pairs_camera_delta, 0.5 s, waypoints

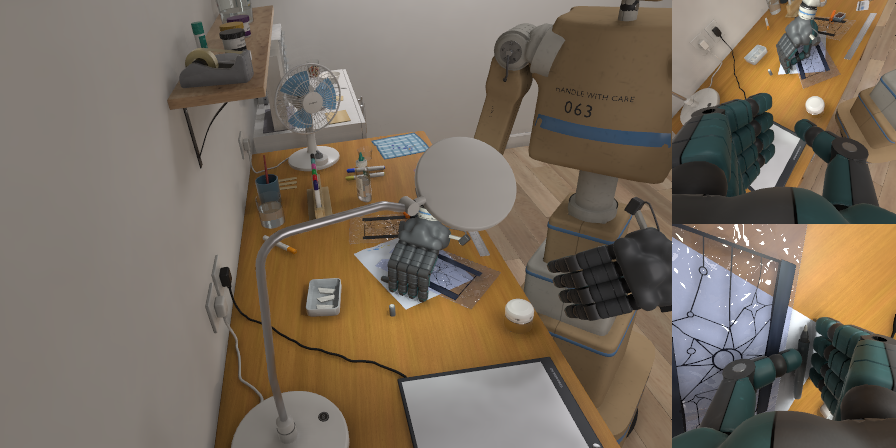R 217 157 1332, -13 97 21, -55 11 -83, 18, tips 0 10 164, 43 54 184, 14 54 184, -14 54 184, -43 54 184. L 443 109 917, -53 30 80, 79 -17 59, 30, tips 0 30 180, 43 -27 183, 14 -27 183, -14 -27 183, -43 -27 183. Camera 882, -11 -83 -54

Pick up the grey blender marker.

R: position x=+0 y=+1 z=+1 rotation rx=+0.1 ry=+0.0 rz=-0.1 grip=-2 thumb thumb_x=+0 thumb_y=+2 thumb_z=+3 index index_x=+0 index_y=+0 index_z=+0 middle middle_x=+0 middle_y=+0 middle_z=+0 ring ring_x=+0 ring_y=+0 ring_z=+0 little little_x=+0 little_y=+0 little_z=+0 | L: position x=+0 y=+0 z=+0 grip=+1 thumb thumb_x=+0 thumb_y=+1 thumb_z=+0 index index_x=+0 index_y=+0 index_z=+0 middle middle_x=+0 middle_y=+0 middle_z=+0 ring ring_x=+0 ring_y=+0 ring_z=+0 little little_x=+0 little_y=+0 little_z=+0
